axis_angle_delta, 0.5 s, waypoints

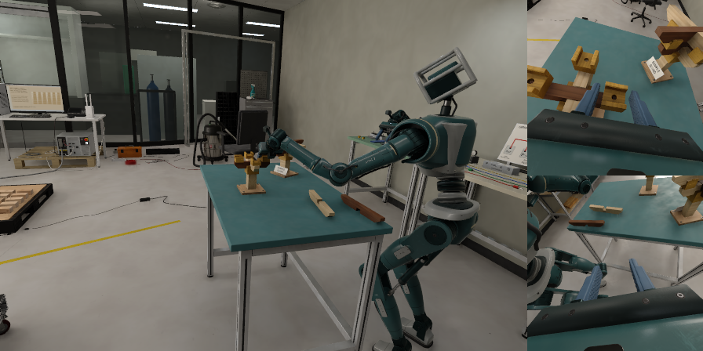R 374 -155 1049, -5 82 -58, 100 6 0, 50. L 615 501 973, 74 -32 -59, -40 -92 0, 53. Base. Camera -472 1461 1325, 72 -63 -30, -65 -76 5

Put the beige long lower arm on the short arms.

right position: 0.0 0.0 -0.1; rotation: 0.24 -0.10 -0.96 0.5
left position: -7.8 1.0 1.6; rotation: 0.00 0.05 -1.00 0.3; gripper: 5.0
base: 0.0 0.0 0.0
